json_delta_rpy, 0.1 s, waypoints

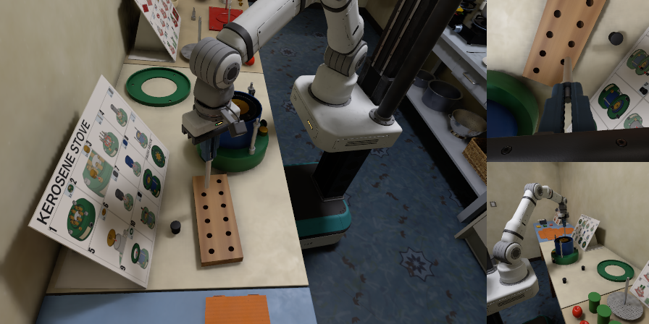R 582 375 216, 0 0 -100, 90 44 0, 7. Base. Camera 683 846 722, -25 -63 -73, -96 23 13

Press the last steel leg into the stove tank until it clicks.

{"arm": {"position": {"x": -11.2, "y": -109.0, "z": 57.5}, "rotation": {"roll": 0.2, "pitch": 0.2, "yaw": -1.2}, "grip": 0.00}}
